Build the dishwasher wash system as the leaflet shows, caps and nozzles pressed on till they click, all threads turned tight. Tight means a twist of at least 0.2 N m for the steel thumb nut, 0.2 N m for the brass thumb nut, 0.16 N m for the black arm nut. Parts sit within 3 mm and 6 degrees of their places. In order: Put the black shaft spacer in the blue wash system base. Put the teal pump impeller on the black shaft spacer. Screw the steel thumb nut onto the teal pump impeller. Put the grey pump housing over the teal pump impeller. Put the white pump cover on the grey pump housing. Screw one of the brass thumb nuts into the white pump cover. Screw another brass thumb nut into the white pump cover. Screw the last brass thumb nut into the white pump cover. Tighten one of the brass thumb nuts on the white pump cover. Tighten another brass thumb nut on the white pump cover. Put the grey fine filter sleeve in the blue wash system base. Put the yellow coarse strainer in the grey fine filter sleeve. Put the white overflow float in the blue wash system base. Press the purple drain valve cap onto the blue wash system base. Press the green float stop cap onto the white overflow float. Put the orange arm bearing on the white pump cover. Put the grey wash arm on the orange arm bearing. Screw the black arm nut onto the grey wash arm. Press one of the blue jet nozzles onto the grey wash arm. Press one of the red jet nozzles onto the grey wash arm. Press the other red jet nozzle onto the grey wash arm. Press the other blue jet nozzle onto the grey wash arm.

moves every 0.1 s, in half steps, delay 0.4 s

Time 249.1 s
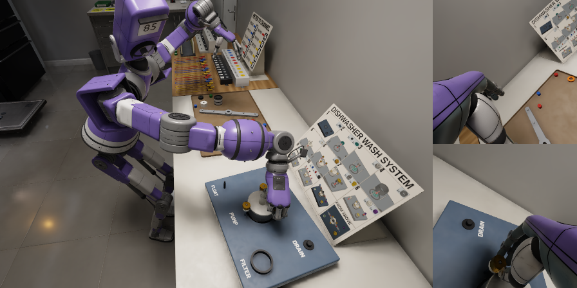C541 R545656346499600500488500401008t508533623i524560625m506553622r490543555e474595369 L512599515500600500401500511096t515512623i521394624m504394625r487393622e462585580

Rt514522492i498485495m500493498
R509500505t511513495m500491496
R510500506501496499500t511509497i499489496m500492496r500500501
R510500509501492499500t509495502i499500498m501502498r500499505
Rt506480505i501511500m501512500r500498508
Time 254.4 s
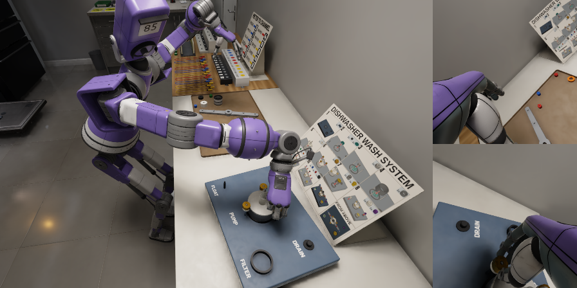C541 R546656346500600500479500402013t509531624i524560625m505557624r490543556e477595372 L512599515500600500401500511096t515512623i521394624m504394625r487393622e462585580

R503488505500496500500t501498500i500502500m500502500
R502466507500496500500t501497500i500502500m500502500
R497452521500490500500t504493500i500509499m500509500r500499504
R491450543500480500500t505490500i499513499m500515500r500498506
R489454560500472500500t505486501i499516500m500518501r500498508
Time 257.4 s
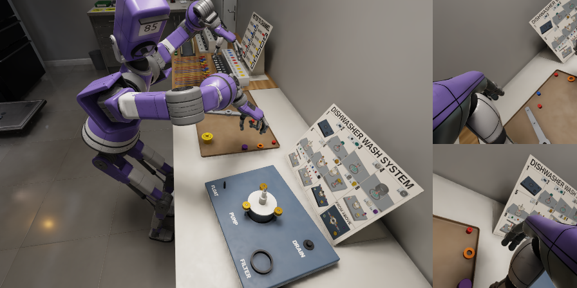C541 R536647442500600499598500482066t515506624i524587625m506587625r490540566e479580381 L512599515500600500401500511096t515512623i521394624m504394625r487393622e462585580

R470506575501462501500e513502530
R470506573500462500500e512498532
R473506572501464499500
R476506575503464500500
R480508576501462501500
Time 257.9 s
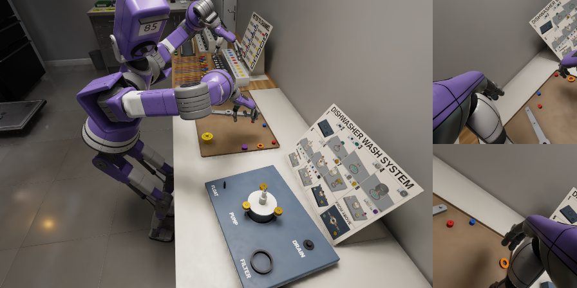C541 R530648464500600499599501516066t515506624i524587625m506587625r490540566e484582390 L512599515500600500401500511096t515512623i521394624m504394625r487393622e462585580

R485506577500462500500e514508547
R486506579500464500500e513508549
R486506579500464500500e511512550
R486508576501464501500e510516549
R487506574503464500500e509516551
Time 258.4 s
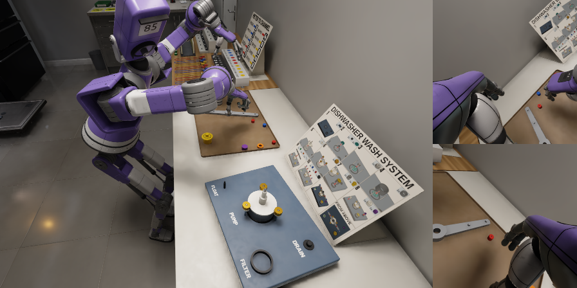C541 R523650484500600499587501549066t515506624i524587625m506587625r490540566e488584401 L512599515500600500401500511096t515512623i521394624m504394625r487393622e462585580

R487506577501464499500
R487510577500464500500e507540555
R488516567501468501500e507556544
R490522550503476500500e505562531
R494518527501486499500e503544521
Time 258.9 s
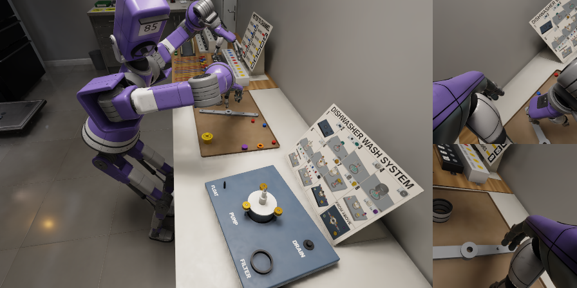C541 R520652505500600499566500576066t515506624i524587625m506587625r490540566e490588416 L512599515500600500401500511096t515512623i521394624m504394625r487393622e462585580

R498508511e500520508
hold
hold
hold
hold
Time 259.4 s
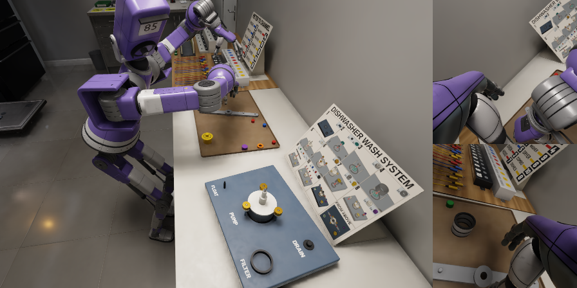C541 R517656518500600500547500588066t515506624i524587625m506587625r490540566e491599424 L512599515500600500401500511096t515512623i521394624m504394625r487393622e462585580

B500500501
B501500511
B502500527
B504500544
B505500556
B505500562
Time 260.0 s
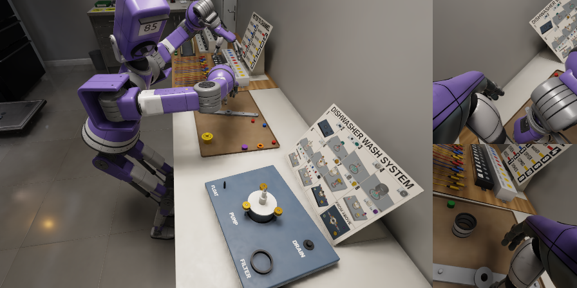C541 R517656519500600500547500588066t515506624i524587625m506587625r490540566e492599424 L512599515500600500401500511096t515512623i521394624m504394625r487393622e462585580

B505501558
R500500500 B504501548
B503500533
B501500514
hold
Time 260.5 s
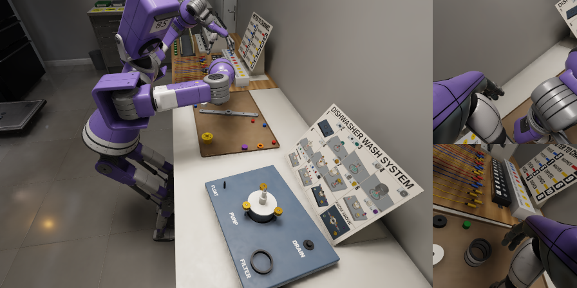C541 R508656539500600500530500595066t515506624i524587625m506587625r490540566e499599439 L504599534500600500400500493096t515512623i521394624m504394625r487393622e445585588

hold
hold
hold
R500530500e500536500
R500560500e499570499
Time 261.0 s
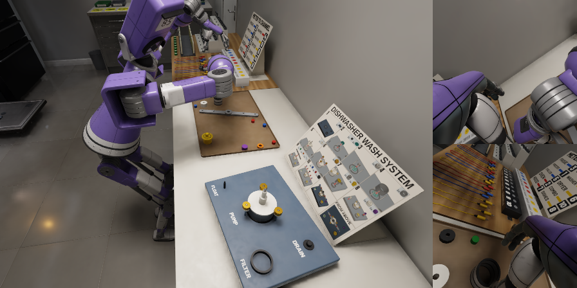C541 R503656547500600500522500597066t515506624i524587625m506587625r490540566e503599449 L499599542500600500401500485096t515512623i521394624m504394625r487393622e434585592

R500566500e496576499
R499556501e493564499
R499540501e493546499
R500526500e494532500
R500514500
R500504500
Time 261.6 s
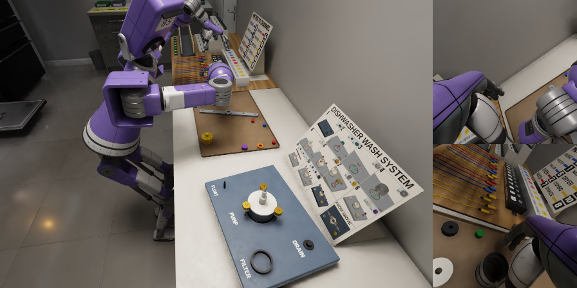C541 R503667547500600500522500597066t515506624i524587625m506587625r490540566e502614449 L499599542500600500401500485096t515512623i521394624m504394625r487393622e434585592

hold
hold
Rt500506500i500494500m500495500
hold
Ri500495500m500495500
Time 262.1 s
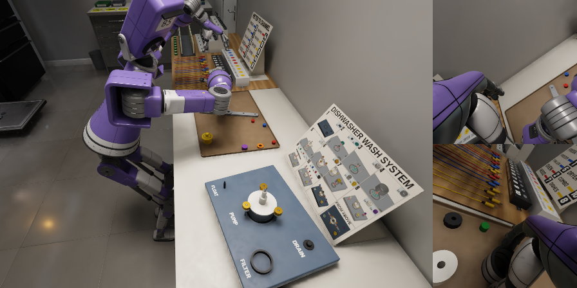C541 R503672547500600500522500597066t515506624i524587625m506587625r490540566e501618449 L499599542500600500401500485096t515512623i521394624m504394625r487393622e434585592

Rt500504500i500495500m500495500
Rt500504500i500495500m500495500
Rt500504500i500495500m500495500
Rt500504500i500495500m500495500
Rt500499500i500501500m500499500
Rt501504500i500499500
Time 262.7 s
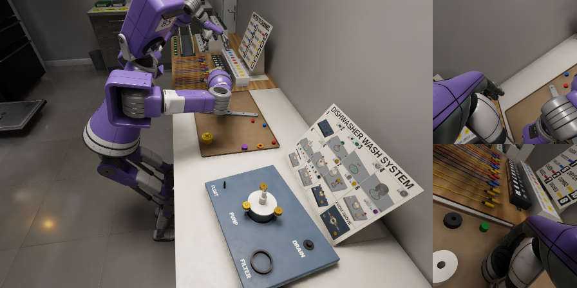C541 R503672547500600500522500597051t515513624i524579625m506580625r490540566e501618449 L499599542500600500401500485096t515512623i521394624m504394625r487393622e434585592

Rt501509499i499497499m500498499r500500498
Rt501513498i499494499m500495499r500500497
Rt501511499
Rt500511499i500493500m500494499r500500497
Rr500500497
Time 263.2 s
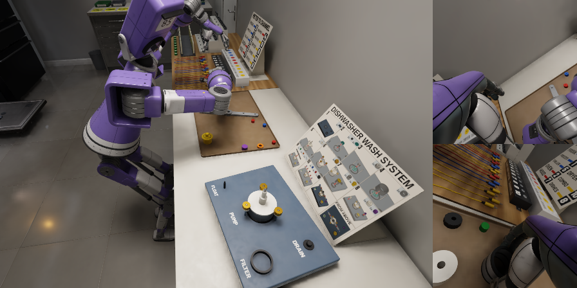C541 R503672547500600500522500597047t515515624i524577625m506578625r490540565e501618449 L499599542500600500401500485096t515512623i521394624m504394625r487393622e434585592

R500498500
R500494500i499494499r500500497
R504482498500504500500
R512470495500508500500t501512498r500501497
R526466491500516500500
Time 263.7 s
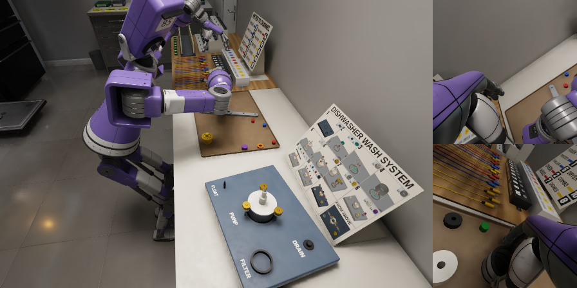C541 R503672547500600500522500597046t515516624i524576626m506577625r490540560e501618449 L499599542500600500401500485096t515512623i521394624m504394625r487393622e434585592

R540468485500526500500
R551472479500534500500r500501499
R558474474500536500500
R559474470500536500500
R563474465499538499500
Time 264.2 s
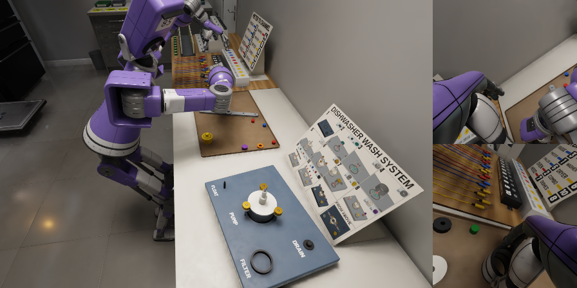C541 R508665546500600500534500594046t515516624i524576625m506577625r490541557e503614447 L499599542500600500401500485096t515512623i521394624m504394625r487393622e434585592

R564474461499536499500e507476480
R566474457500536500500e509474475
R569474449500536500500
R569474444500536500500
R569474438500536500500
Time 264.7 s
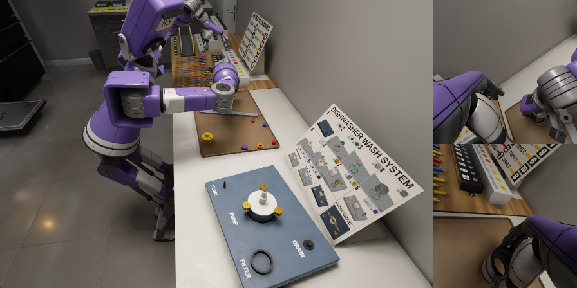C541 R524658537500600500564500577046t515516624i524576625m506577625r490542556e505610442 L499599542500600500401500485096t515512623i521394624m504394625r487393622e434585592

R573474431499538499500
R571474427499536499500
R568474421500534500500e505480459
R566474417500534500500e503478454
R562474416499532499500
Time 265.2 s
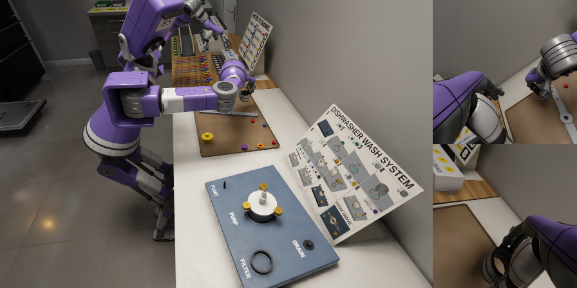C541 R541652523500600500584500554046t515516624i524576625m506577625r490542556e507606436 L499599542500600500401500485096t515512623i521394624m504394625r487393622e434585592

R557474412499530499500
R556472408500530500500
R553472405500530500500
R546474407500528500500e498482458
R543474401499528499500e494480452
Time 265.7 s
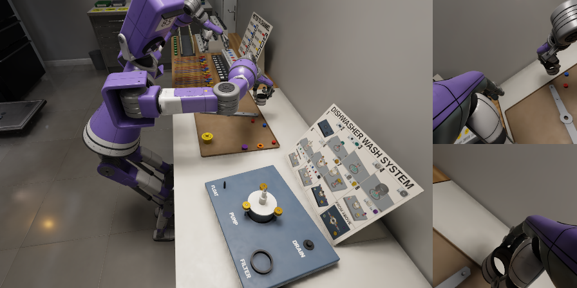C541 R560644498500600500598500522046t515516624i524576625m506577625r490542556e508601422 L499599542500600500401500485096t515512623i521394624m504394625r487393622e434585592

R538474403499526499500e495484458
R535474400499526501500e492486458
R531476399499526501500e489490455
R528472396500526500500e489488455
R522474397500526500500e488486457
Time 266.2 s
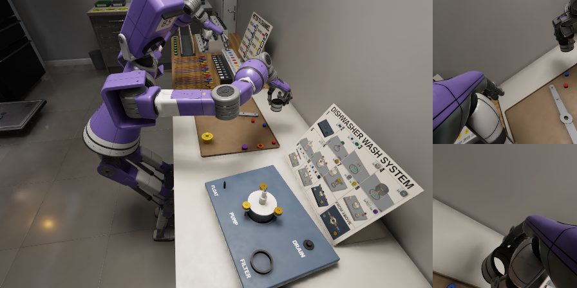C541 R572637475501600500600499498046t515516624i524576625m506577625r490542556e507598412 L499599542500600500401500485096t515512623i521394624m504394625r487393622e434585592

R519474394500526500500
R514480394499526499500
R510492396499526499500
R507502393500526500500
R501510391500526500500e479502452
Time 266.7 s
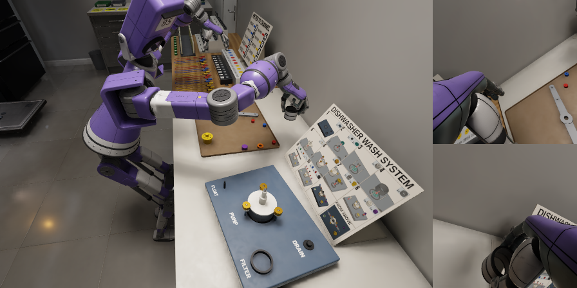C541 R580630444500600500596500471046t515516624i524576625m506577625r490542556e503594398 L499599542500600500401500485096t515512623i521394624m504394625r487393622e433585592

R497512390499526501500e478504453
R493512394499526501500e473502455
R490512394500526500500
R485510393499528499500
R480516391499530501500
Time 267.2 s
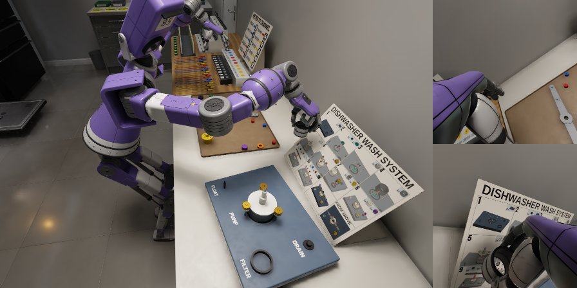C541 R581630414500600500586500449046t515516624i524576625m506577625r490542556e498595385 L499599542500600500401500485096t515512623i521394624m504394625r487393622e434585592

R474512394500530500500
R471512394500530500500
R467512396500530500500
R463512400499532499500e465504464
R470510425497524500500e474498475
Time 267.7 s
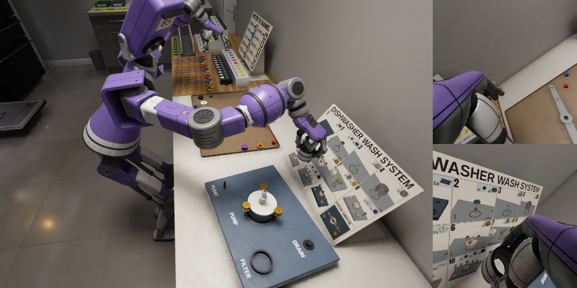C541 R577633389500600500572500430046t515516624i524576625m506577625r490542556e492597375 L499599542500600500401500485096t515512623i521394624m504394625r487393622e433585592

R485506463499512501500
R497502492
hold
hold
R479504460500514500500
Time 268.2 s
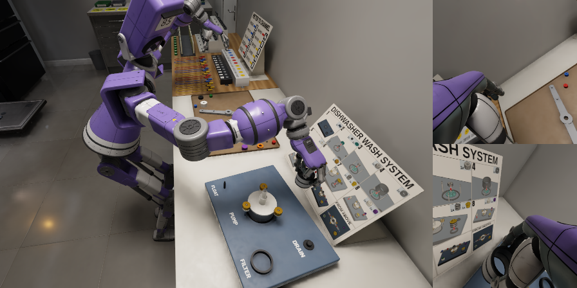C541 R569636364500600500552500414046t515516624i524576625m506577625r490542556e483598366 L499599542500600500401500485096t515512623i521394624m504394625r487393622e433585592

R460510419500530500500
R451512405501536499500
R447514410500538500500
R444514418500538500500
R446512425500538500500
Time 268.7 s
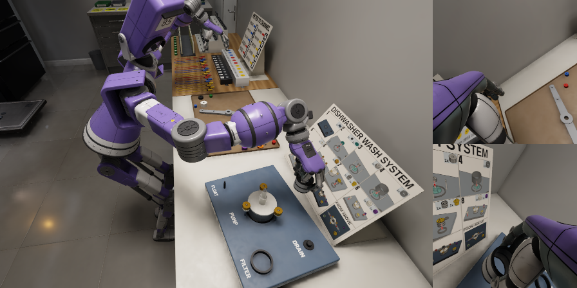C541 R564637356500600500542500409046t515516624i524576625m506577625r490542556e480599363 L499599542500600500401500485096t515512623i521394624m504394625r487393622e434585592

R448512429500538500500
R450512436499536501500
R449512443499536501500
R449512446500538500500
R450514450500538500500
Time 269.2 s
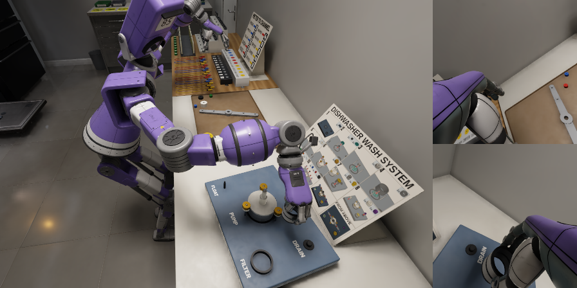C541 R551641336501600500511500401046t515516624i524576625m506577625r490542556e473600358 L499599542500600500401500485096t515512623i521394624m504394625r487393622e433585592

R452514455499538501500
R455512460500536500500e494496495
R458514466500534500500
R467522474500526500500
R479530484499518501500
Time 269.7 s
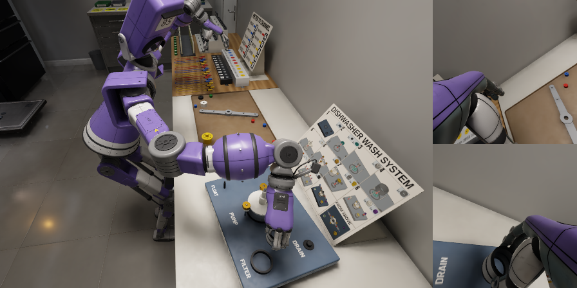C541 R536645320500600500473500404046t515516624i524576625m506577625r490542556e468602354 L499599542500600500401500485096t515512623i521394624m504394625r487393622e433585592

R491520492
R497506497500502500500
R500500500
hold
R501504499503500500500
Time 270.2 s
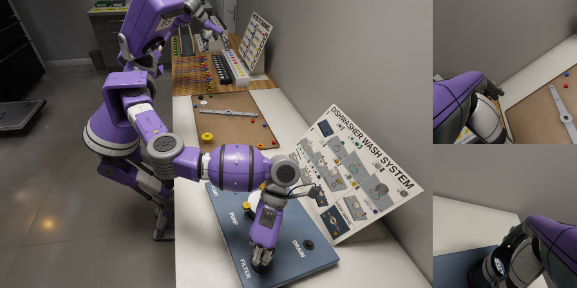C541 R529650314500600499453500412046t515516624i524576625m506577625r490542556e467602354 L499599542500600500401500485096t515512623i521394624m504394625r487393622e433585592

R503518497510500495500
R505532494519500490500
R502534491521500489500
R501530496516500491500
R499524499510500495500
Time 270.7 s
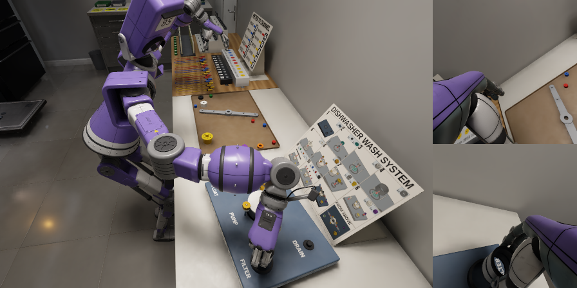C541 R529651313501600501453502412046t515516624i524576625m506577625r490542556e467603354 L499599542500600500401500485096t515512623i521394624m504394625r487393622e433585592

R497518500
R497510497
R497504495
R498500493
R498500496
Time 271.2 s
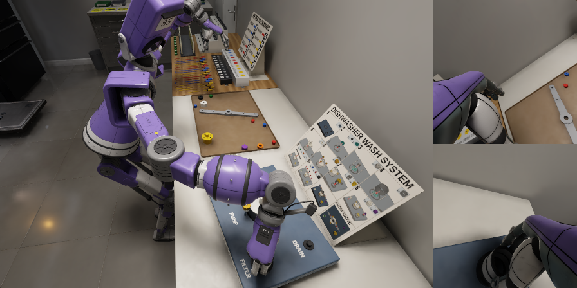C541 R530659313508599515454517413046t515516624i524576625m506577625r490542556e467604354 L499599542500600500401500485096t515512623i521394624m504394625r487393622e433585592

R501500501492500503500
R503502505482500508500
R505504510479500511500
R505504510481500510500
R503506508486500506500
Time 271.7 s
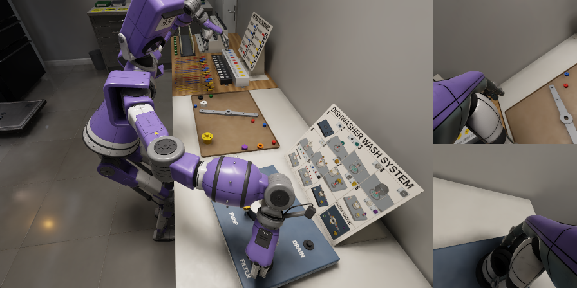C541 R529660312507599513454515413046t515515624i524576625m506577625r490542556e466605354 L499599542500600500401500485096t515512623i521394624m504394625r487393622e433585592

R502508504
hold
hold
R501500501
hold
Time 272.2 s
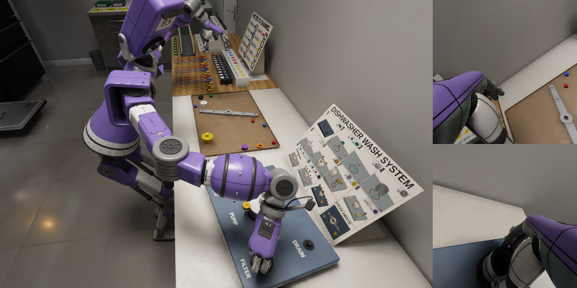C541 R530661313500600499453499412046t515515624i524576625m506577625r490542556e469606355 L499599542500600500401500485096t515512623i521394624m504394625r487393622e434585592

hold
R500506500
R500512500
R500510500
hold
hold
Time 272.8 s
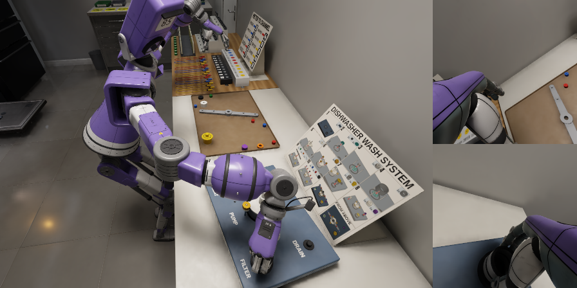C541 R530662313500600499453499412046t515516624i524576625m506577625r490542556e469606355 L499599542500600500401500485096t515512623i521394624m504394625r487393622e434585592

Rt501506500i500497500m500497500
Rt499500500i500499500m500499500
Rt500499500i500501500m500501500
Rt500499500i500502500m500502500
Rt500498500i500503500m500503500
Rt500497500i500503500m500503500
Rt500492500i500509500m500508500r500499504
Rt500494500r500499505
Rr500499505
Rt501499500m500502500r500499506
hold
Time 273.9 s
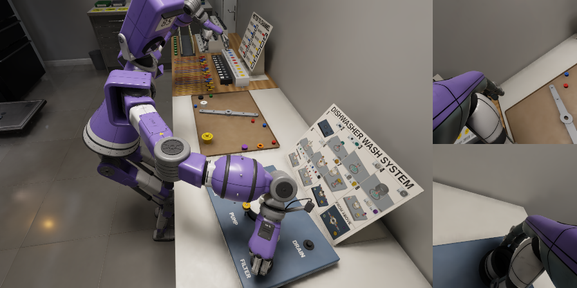C541 R530663313500600499453499412054t514512624i524580626m506581625r490542556e469607355 L499599542500600500401500485096t515512623i521394624m504394625r487393622e433585592

R500498500
R500490500r500500501
R500476500
R500464500r500500501
R500452500
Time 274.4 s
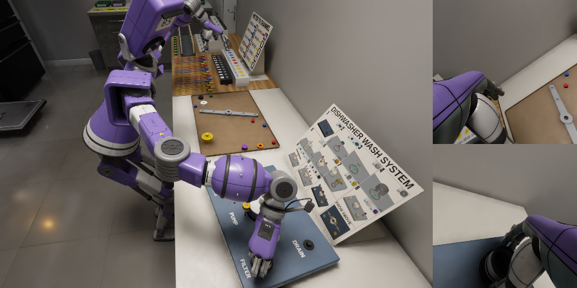C541 R530663313500600499453499412066t515506624i524587626m506587625r490540565e469607355 L499599542500600500401500485096t515512623i521394624m504394625r487393622e433585592

R500448500
R500450500
R500462500
R500484500
hold
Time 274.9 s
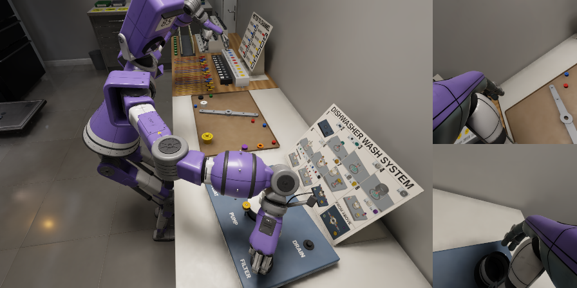C541 R530656313500600499453500412066t515506624i524587626m506587625r490540566e469605355 L499599542500600500401500485096t515512623i521394624m504394625r487393622e434585592

hold
R500500500
R499498504t500503500i500498500m500497500
R498494523500494500500t500509500i500492500m500492500
R496488547501484499500t500512500i500489500m500488500e472490483
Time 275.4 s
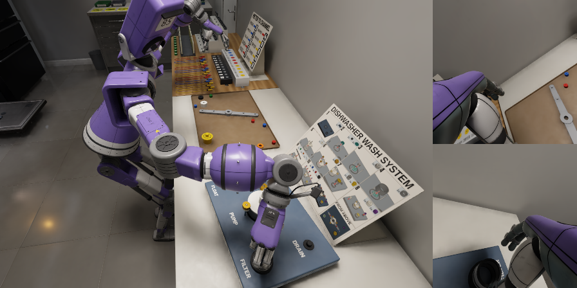C541 R530648313500600499453500412066t515506624i524587626m506587625r490540566e469603355 L499599542500600500401500485096t515512623i521394624m504394625r487393622e434585592

R491478573501476501500t500512500i500489500m500488500
R488474591501472501500t500510500i500489500m500493500
R489472603501468501500t500502500i500494500m500495500
R490470607501466501500t500502500i500496500m500496500
R497470605501464501500i499498500m500499500
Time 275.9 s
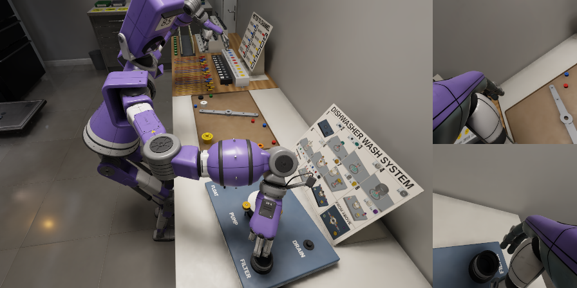C541 R530646320500600500460500408047t515516624i524578626m506577625r490540566e465602353 L499599542500600500401500485096t515512623i521394624m504394625r487393622e433585592

R508472596501464501500t500511498i499494499m500495499r500500498e509488505 Le499500499
R529472590501464501500t500501500i500499500m500499500r499500500e526484510
R546474587501464501500t499500500i500501500
R550488588501464501500t500497501r500500501
R549502595501462501500i500502500
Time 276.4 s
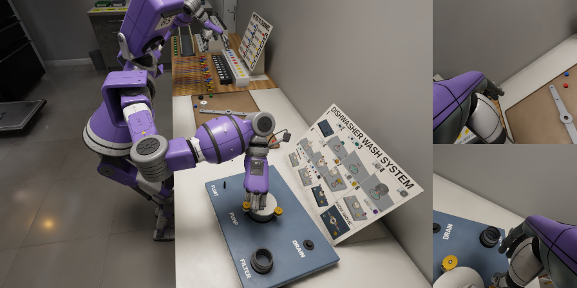C541 R528638350500600499494499400029t515524624i523568625m506570625r490540566e460600350 L499599542500600500401500485096t515512623i521394624m504394625r487393622e433585592

R542510600501464499500
R537516603501466499500
R526520606500468500500e546496533
R517520607500470500500e541496532
R507518606501472499500e542498537
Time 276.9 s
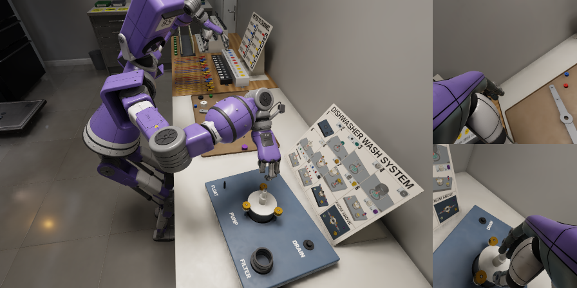C541 R540635372500600500524500403030t515524624i523569625m506569625r490540566e470598355 L499599542500600500401500485096t515512623i521394624m504394625r487393622e433585592

R498518608503472500500e540502536 Le499498501
R488518607501474501500e536500535
R476524605501474501500e536506538
R469516601501474499500e532486539
R456520600500474500500e531472541
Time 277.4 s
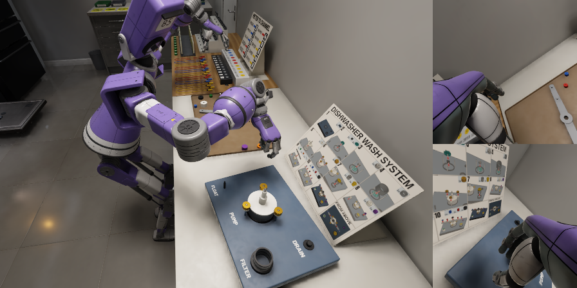C541 R545640404501600500553500415030t515524625i524570625m506569625r490540566e484597367 L499598542500600500401500485096t515512623i521394624m504394625r487393622e433584592

R446518594500474500500e528464544
R437520586501474501500e525468541
R429520576501476501500e524470540
R426522565501478501500e521470543 Le497498500
R438524549501482501500e515470537
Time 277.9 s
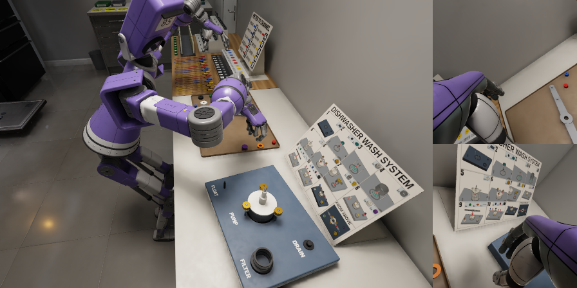C541 R535646431501600499572499431030t515524625i524570625m506569625r490540566e493593377 L499599542500600500401500485096t515512623i521394624m504394625r487393622e433585592

R451528531500486503500
R474514514
hold
R500500500500500500500
hold
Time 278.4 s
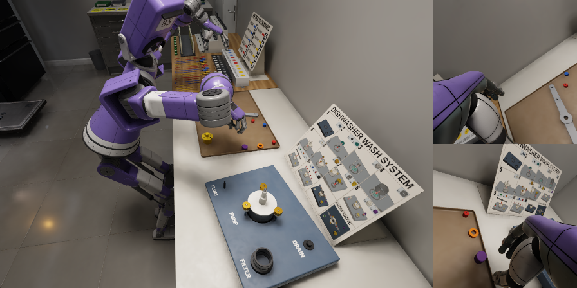C541 R519652446500600500583500444030t515524625i524570625m506569625r490540566e497587386 L499599542500600500401500485096t515512623i521394624m504394625r487393622e433585592

B499500501
B492497509
B478493523
B463488540
B453484550
B449482555
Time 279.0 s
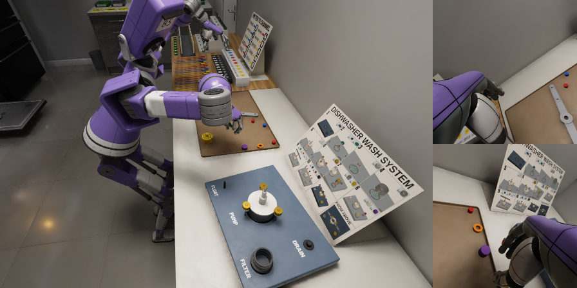C541 R517653447500600500584500446030t515524625i524570625m506569625r490540566e498587388 L499599543500600500401500484096t515512623i521394624m504394625r487393622e433585592

B451482554
B457485547
B468489535
B484495519
hold
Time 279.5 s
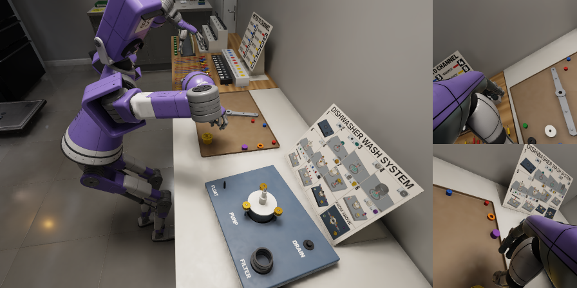C541 R498653454500600500592500461030t515524625i524570625m506569625r490540566e491587393 L464599545500600500405500468096t515512623i521394624m504394625r487393622e396585584

hold
hold
hold
hold
hold
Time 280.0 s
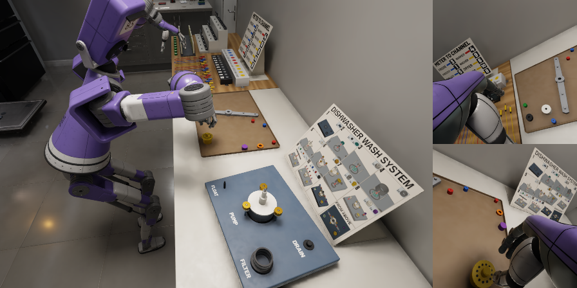C541 R489653457500600500595500469030t515524625i524570625m506569625r490540566e485587395 L447599545500600500408500460096t515512623i521394624m504394625r487393622e371585576

R501502501
hold
hold
R500504500
R500530500
